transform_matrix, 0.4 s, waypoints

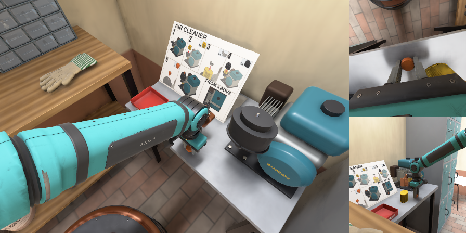R 584 -55 746, 0 0 -100, 16 99 0, 30. Camera 336 -225 1363, 44 40 -80, 59 -81 -8
matrix: -0.988 0.157 -0.003 0.584 0.157 0.988 0.003 -0.055 0.003 0.002 -1.000 0.746; gripper: 0.030

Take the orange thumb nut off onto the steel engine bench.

matrix: -0.988 0.157 -0.002 0.584 0.157 0.988 0.003 -0.055 0.002 0.002 -1.000 0.736; gripper: 0.018
